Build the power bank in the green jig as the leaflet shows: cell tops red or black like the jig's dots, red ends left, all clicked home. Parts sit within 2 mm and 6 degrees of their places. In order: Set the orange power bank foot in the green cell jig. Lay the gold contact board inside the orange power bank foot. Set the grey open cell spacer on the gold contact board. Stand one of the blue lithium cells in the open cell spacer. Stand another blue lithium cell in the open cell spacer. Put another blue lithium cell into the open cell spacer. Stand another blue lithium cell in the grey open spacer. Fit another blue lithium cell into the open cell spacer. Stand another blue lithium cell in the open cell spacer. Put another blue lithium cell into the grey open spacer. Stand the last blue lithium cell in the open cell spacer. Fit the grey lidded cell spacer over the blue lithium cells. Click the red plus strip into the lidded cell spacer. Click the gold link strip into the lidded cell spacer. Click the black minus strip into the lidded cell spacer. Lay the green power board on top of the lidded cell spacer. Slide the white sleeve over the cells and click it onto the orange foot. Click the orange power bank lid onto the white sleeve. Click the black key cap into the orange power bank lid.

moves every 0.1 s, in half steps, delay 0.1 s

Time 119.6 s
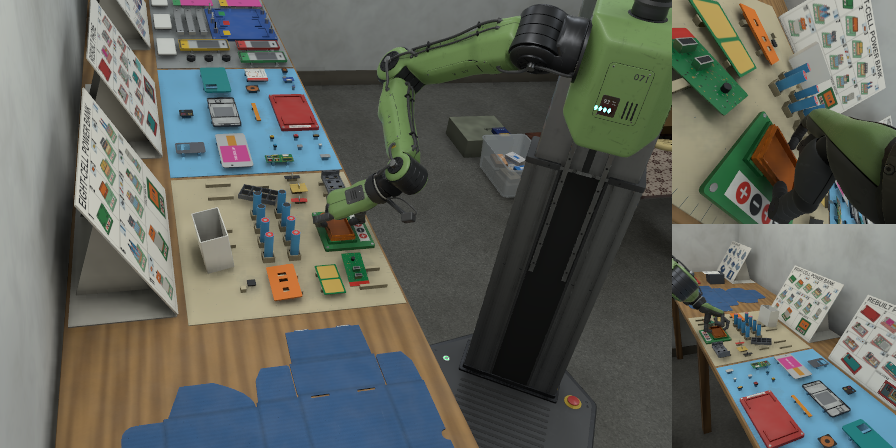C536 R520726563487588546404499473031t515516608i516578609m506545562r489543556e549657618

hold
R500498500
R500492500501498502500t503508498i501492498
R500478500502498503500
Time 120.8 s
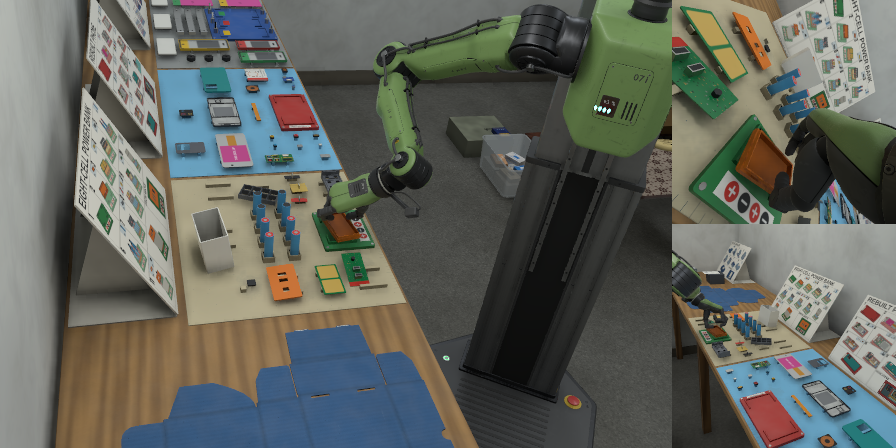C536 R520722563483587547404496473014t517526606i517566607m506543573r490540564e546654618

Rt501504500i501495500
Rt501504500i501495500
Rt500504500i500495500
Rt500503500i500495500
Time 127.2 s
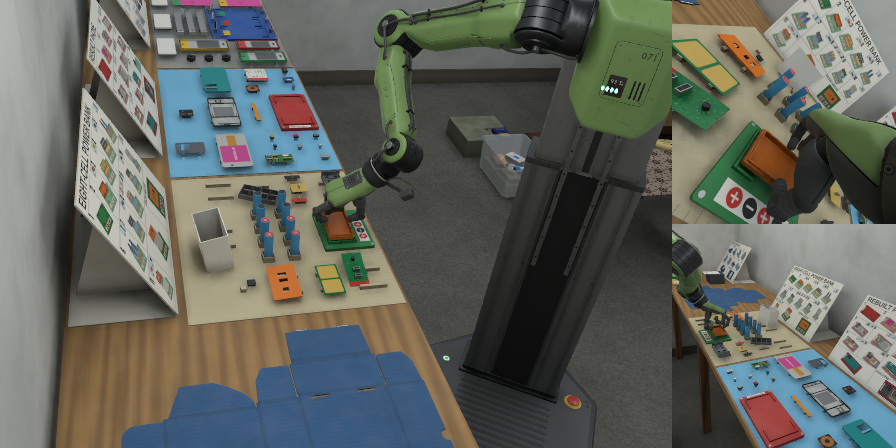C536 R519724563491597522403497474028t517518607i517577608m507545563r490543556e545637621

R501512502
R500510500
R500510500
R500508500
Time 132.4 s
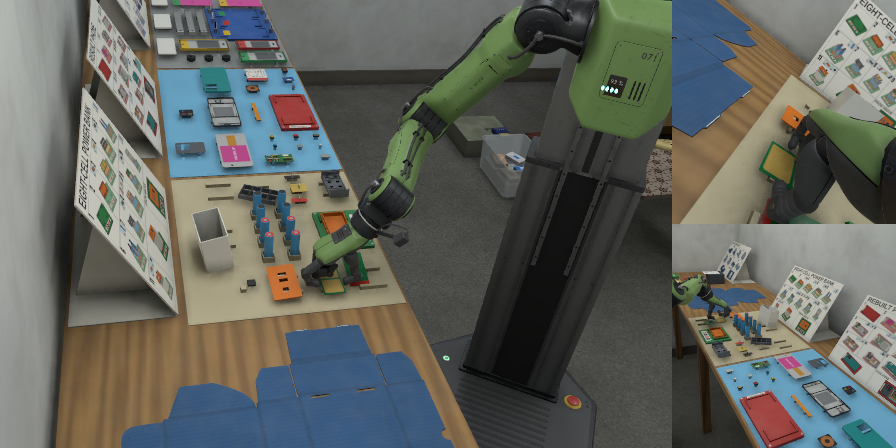C536 R517730516500600500403500474029t516516607i516578607m507543574r490540566e562673594

hold
Rt500499500i501495500
Rt500500499i500499499
Rt501505498i501496498m500500499r500500499
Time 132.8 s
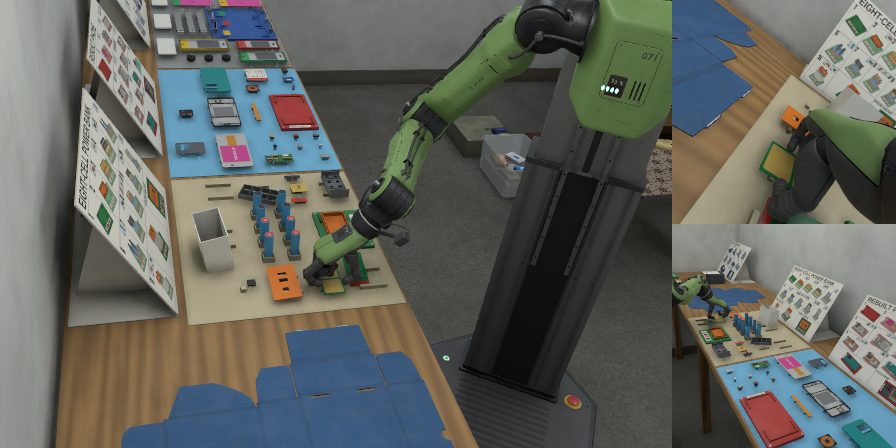C536 R517729516500600500403500474025t516518607i516574608m507543574r490540566e562673594

Rm500500497r500500498
R502494499t500505499r500500497
R502486499503502500500i500495499m500500497
R500476500507502502500t499505499m500500497r500501498
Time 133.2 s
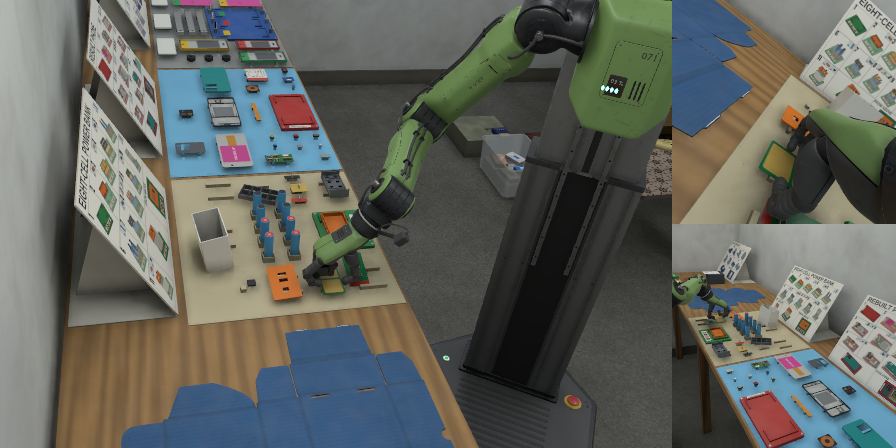C536 R517729516500600500403500474024t517519606i517574607m507543572r490540564e562673594

R500470500510500503500t500505499i501494499r500501498
R499478498t500506499i501493498m500500497r500501498
hold
Rt500507498i501492497m500501498r500500498
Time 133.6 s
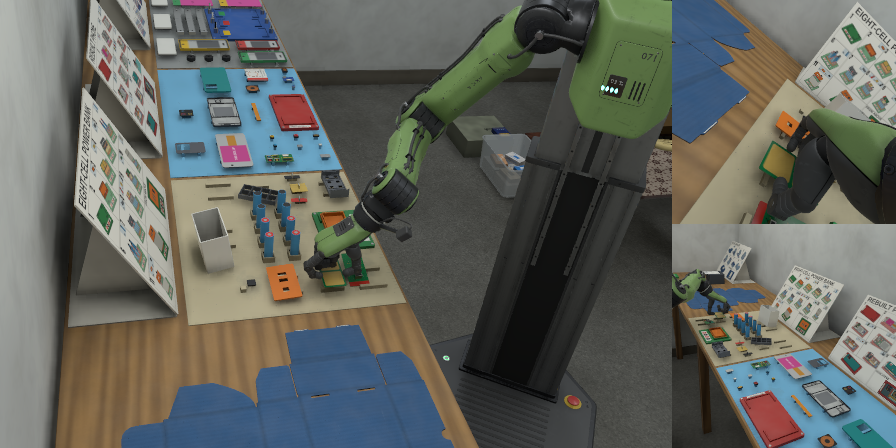C536 R517724516499600504403500475024t516519607i517574608m507543569r490541562e560673593

Rt500508498i501491497m500501498r500501498
R503500500
R507498502498496501500t500510497i502489496m500500498r500501498
R511496507498492501500
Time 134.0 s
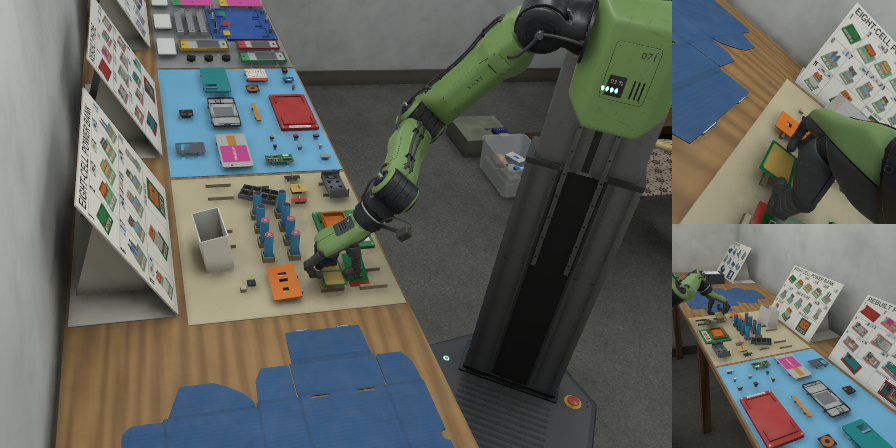C536 R517724516499600504403500474024t516519607i516573608m507544566r490542559e560673593

R517492512498486504500t500506498i501493498
R525488516496478505500t500504499i501495499m500500501r500499501
R530486520495474506500m500500502r500499502
R533486523496470505500
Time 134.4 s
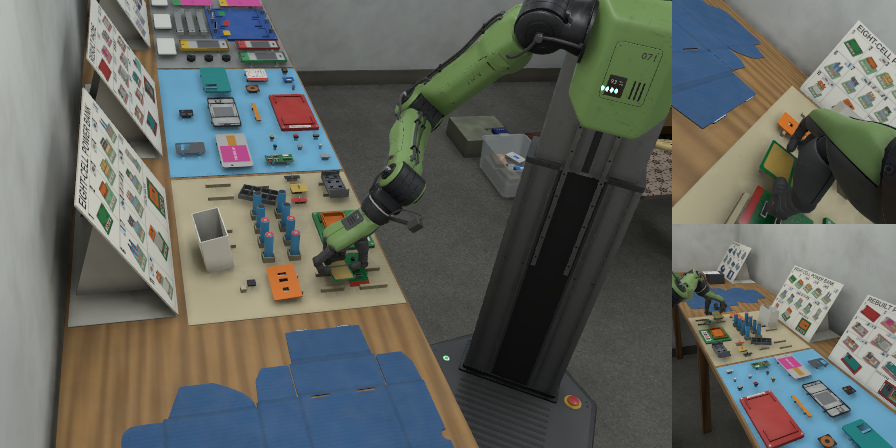C536 R521722519495600502408496462024t517519607i517573608m507544565r490542558e560670600

R530486520498474504500m500500503r500499502
R525490513497480502500
R515496506498488501500
hold
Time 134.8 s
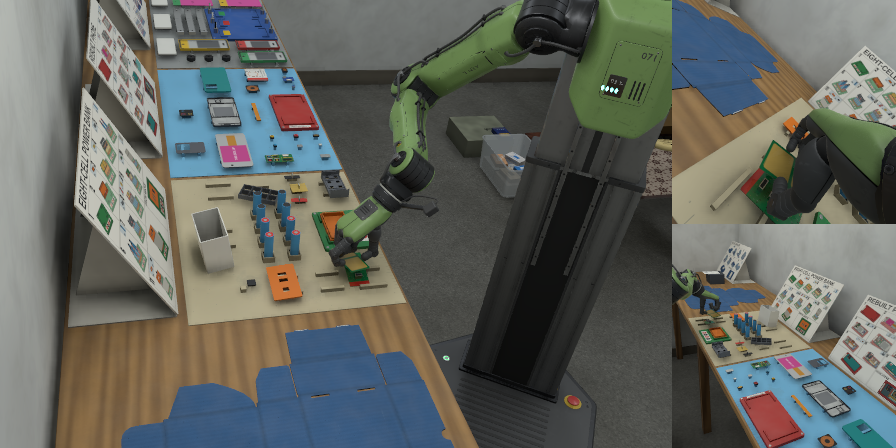C536 R527719522491600499416492447024t517519607i517573608m507544568r490541560e557662610

hold
hold
B500500496
B500500483
B500500464
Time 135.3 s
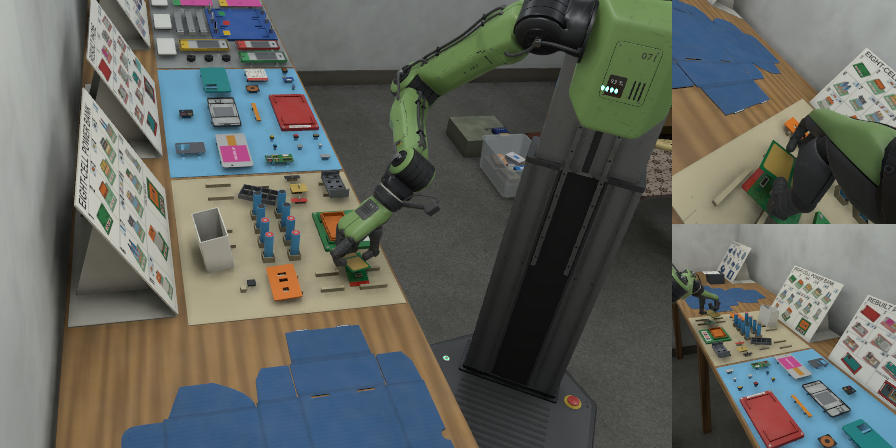C536 R527719523491600499416492446024t517519607i517573608m507544569r490541561e557662611

R500500503 B500500448
B500500440
R500500503 B500500437
B500500441
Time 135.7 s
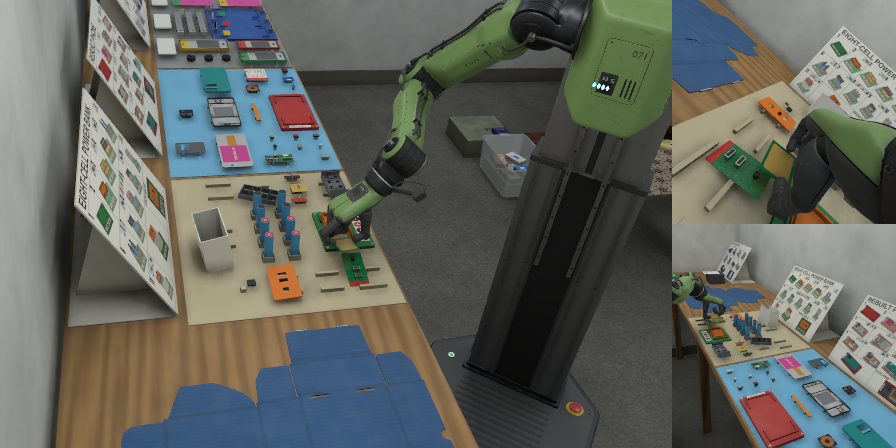C536 R521719541491600500409492458024t517519607i517573608m507544569r490541561e564661623

B500500450
B500500464
B500500482
R500498497
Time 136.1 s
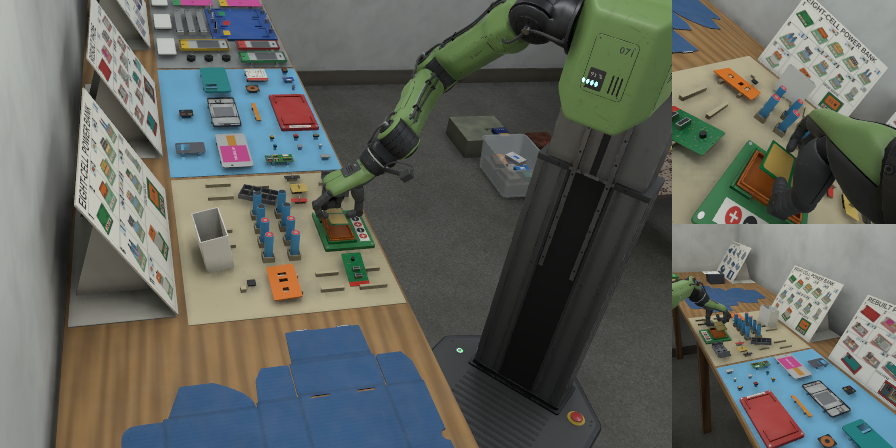C536 R518719561491600501404492473024t517519607i517573608m507544569r490541561e573661636

hold
R500500497
hold
hold
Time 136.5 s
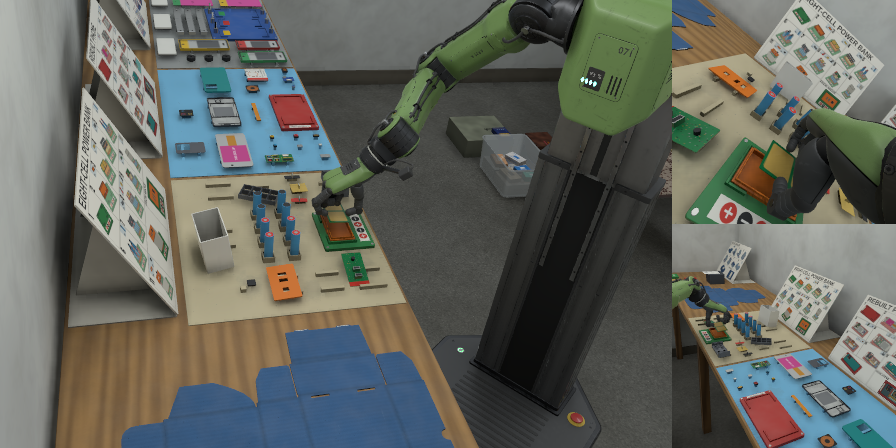C536 R518719562491600501404492474024t517519607i517573608m507544569r490541561e573661637

hold
R500492500e500494500
R500478500e500478500
R500464500e500464500
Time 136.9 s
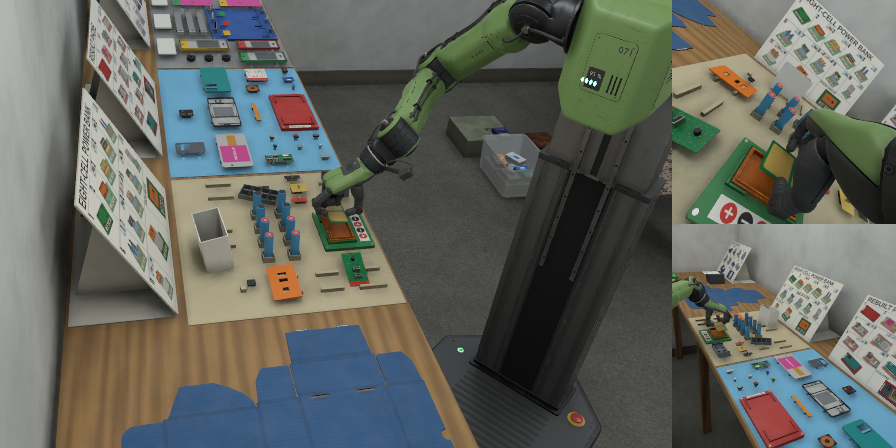C536 R518719562491600501404492474024t517519607i517573608m507544569r490541561e573661637

R500460500e500460500
R500464500e502464499
R500478500e502478499
hold
